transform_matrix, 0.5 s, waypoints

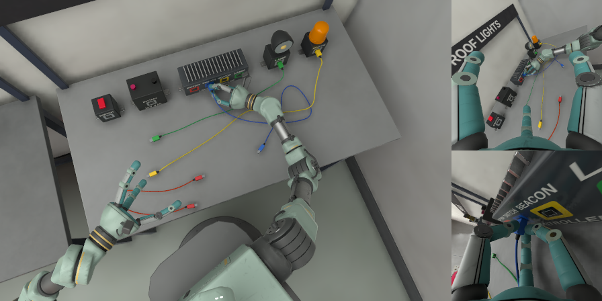R 609 -428 30, 88 43 -22, -17 -15 -97, 5, tips 0 -22 145, 4 2 145, -6 2 146. L 367 -41 362, 24 -95 -20, -97 -24 -1, 142, tips 0 82 147, 71 -41 147, -71 -41 147. Base. Camera 172 -110 1129, 19 -17 -97, -63 -78 2
right matrix: 0.449 -0.170 0.877 0.609 -0.892 -0.149 0.428 -0.428 0.058 -0.974 -0.219 0.030; gripper: 0.005; thumb: 0.000 -0.022 0.145; index: 0.004 0.002 0.145; middle: -0.006 0.002 0.146
left matrix: 0.040 -0.971 0.237 0.367 -0.192 -0.240 -0.952 -0.041 0.981 -0.008 -0.196 0.362; gripper: 0.142; thumb: 0.000 0.082 0.147; index: 0.071 -0.041 0.147; middle: -0.071 -0.041 0.147
base: 0.000 0.000 0.000

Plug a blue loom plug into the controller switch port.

right matrix: 0.442 -0.176 0.879 0.607 -0.895 -0.144 0.421 -0.427 0.053 -0.974 -0.221 0.030; gripper: 0.022; thumb: 0.000 0.001 0.134; index: -0.025 -0.014 0.119; middle: 0.025 -0.014 0.119
left matrix: 0.040 -0.971 0.237 0.370 -0.192 -0.240 -0.952 -0.041 0.981 -0.007 -0.196 0.361
base: 0.000 0.000 0.001
